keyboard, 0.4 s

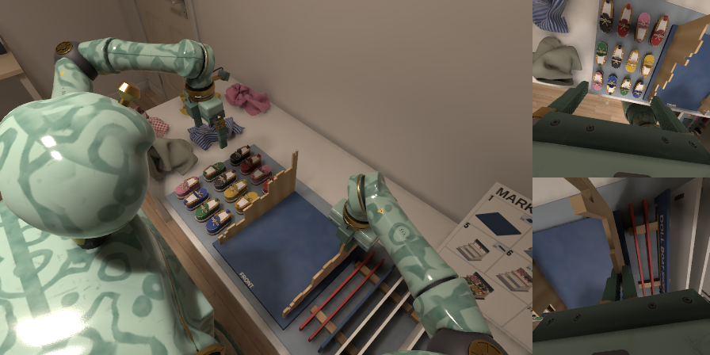R 184 649 337, -1 100 1, 66 1 -75, 6. L -165 520 614, 0 100 0, 66 0 -75, 110. Base. Camera 799, -2 76 65, 100 2 0

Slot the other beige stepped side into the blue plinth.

R> a1 f2 w2 e1 x6
